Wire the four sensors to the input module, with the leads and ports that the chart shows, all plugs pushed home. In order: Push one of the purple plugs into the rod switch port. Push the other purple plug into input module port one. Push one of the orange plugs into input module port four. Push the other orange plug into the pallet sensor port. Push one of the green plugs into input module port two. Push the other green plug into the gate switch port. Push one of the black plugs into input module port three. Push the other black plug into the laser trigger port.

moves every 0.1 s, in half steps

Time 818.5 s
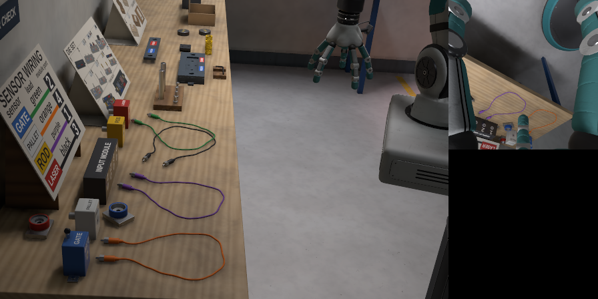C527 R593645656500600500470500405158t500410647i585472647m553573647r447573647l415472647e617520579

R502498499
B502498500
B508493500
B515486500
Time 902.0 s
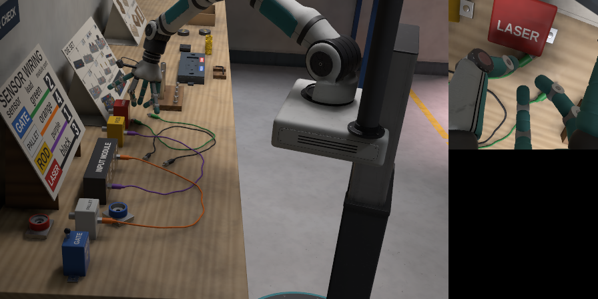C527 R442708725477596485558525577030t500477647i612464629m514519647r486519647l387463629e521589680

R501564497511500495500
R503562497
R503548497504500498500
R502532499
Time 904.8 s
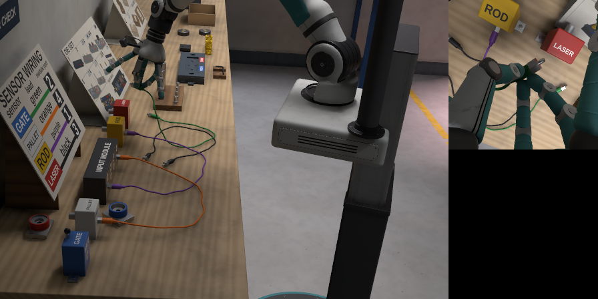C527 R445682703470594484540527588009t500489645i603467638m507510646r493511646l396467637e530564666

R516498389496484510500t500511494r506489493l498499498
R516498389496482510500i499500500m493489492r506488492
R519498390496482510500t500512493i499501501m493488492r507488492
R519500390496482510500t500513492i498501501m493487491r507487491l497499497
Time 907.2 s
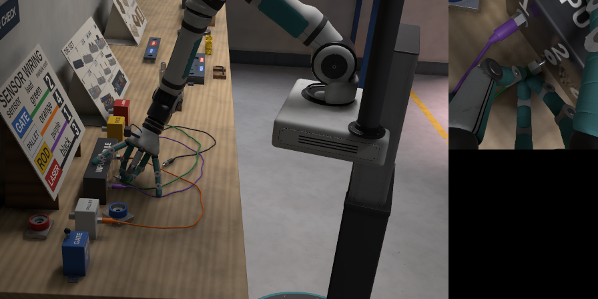C527 R446718616459580456487543589006t500492643i595466641m506511646r494511646l400465639e510574638

Rt500521485l506504504
hold
hold
R496508500
R492508501i494505504
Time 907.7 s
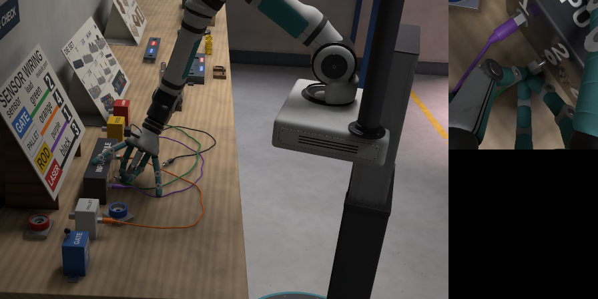C527 R445719617459580456487543589006t500492643i596465641m506511646r494511646l400465639e510575639

R489508500
R487508499
R487508499i495506504l506505504
R487506501
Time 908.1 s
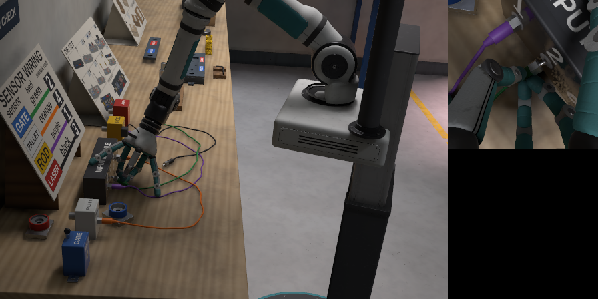C527 R444719616459580455487543589006t500492643i597465641m506511646r494512646l397464637e509576639

R489502500i495505504l506505504
R492498501
R493492503503502497500i496505503
R495486504503500497500
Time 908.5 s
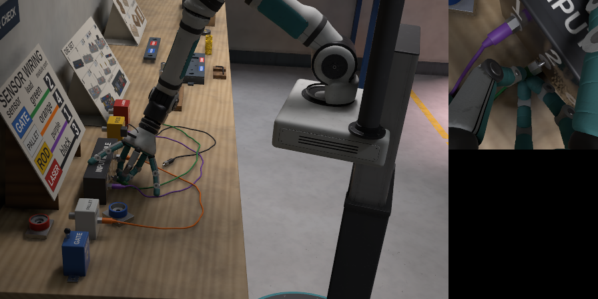C527 R443718616460580456488543589006t500492643i597465641m505512646r493512646l400466638e510575638

R496482506502498495500l506503504
R496478506l506502503
R496480506500500496500
R498484505500500496500t500521484i497502502l505502503
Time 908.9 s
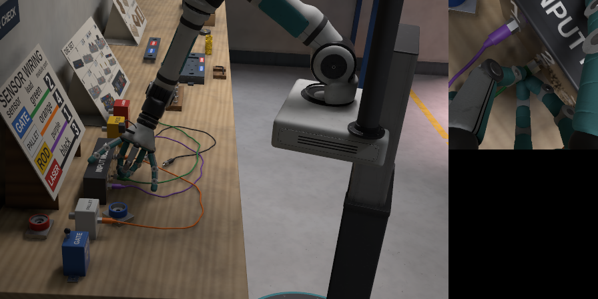C527 R443716617463582456488543590006t500492644i594470643m504511645r492510646l407470642e511573638

R499490503501500497500
hold
R498494501
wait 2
R496494502
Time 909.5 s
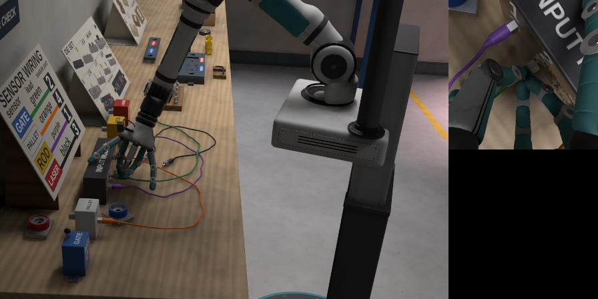C527 R443715617465583456488542590006t500492644i592470644m503511645r492510646l410471645e512572638

R494492500
R492492501
R487494501
R486494502
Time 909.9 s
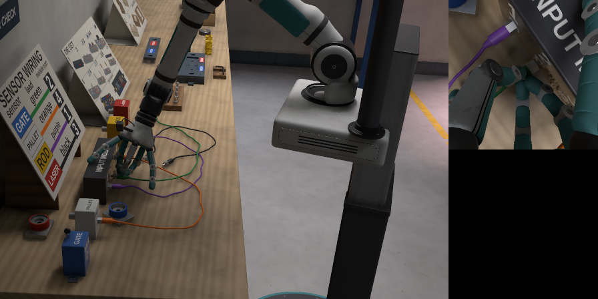C527 R443715617465583456488542590006t500492644i592470644m503511645r491510646l410471645e511573638

R483494501
R481494501
R480494500
hold
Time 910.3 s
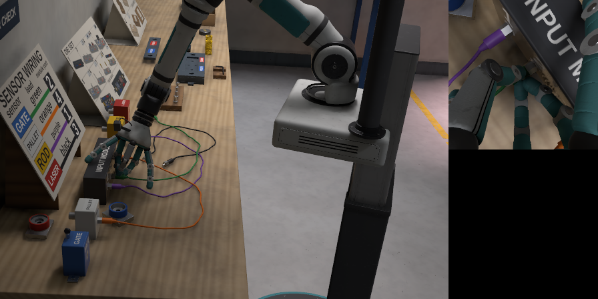C527 R441715617465583456488542590006t500491644i592470644m501510644r490509646l410471645e511573638

R489496500
hold
hold
R496496500t500519485i502499499m493484488r515484486l499500499
R500496500t500508494i510497494m499493495r509493493l490497494
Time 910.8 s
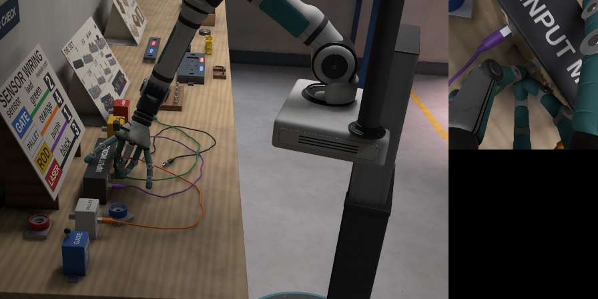C527 R441714617465583456488542590006t500491644i592470644m501510644r490509646l410471645e511573638

R504498498t500495500i512496492m506503501r502503499l482494489
R506496498t500493503i517494487m507504503r501504501l485495491
R506486500t500489503i513495489m510507503r499507501l488496491
R509474501t500487503i509497492m512509503r496509501l492497493
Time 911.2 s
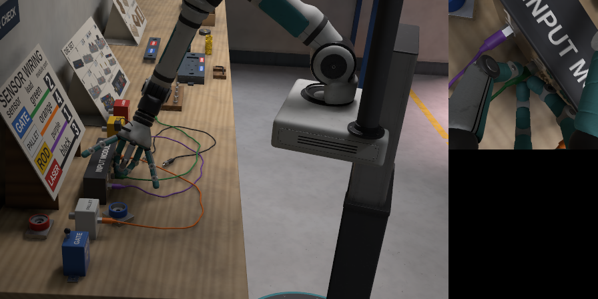C527 R441714617464583457488542590016t500484646i609465633m507514646r490514646l393465634e512572638

R516452502t500492501m512508502r495508501
R523434503t500497500m510507501r497504500
R536414513502502499500m507504501r499500500
R542408528501506497500m499500500
